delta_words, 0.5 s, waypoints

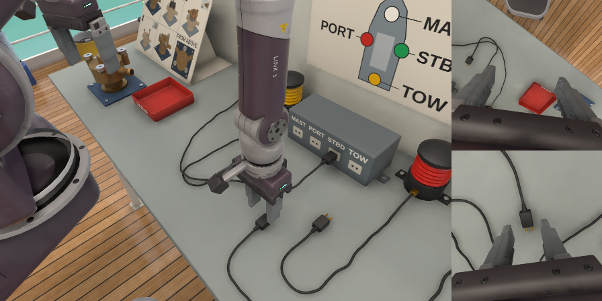R 24 520 369, 0 100 0, -64 0 77, 43. L -286 271 554, 0 100 0, -89 0 46, 94. Base. Camera 1459, -7 69 72, 100 10 0

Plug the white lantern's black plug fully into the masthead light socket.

R left 4 down 45 near 3 ccw 1 L right 0 B500500500
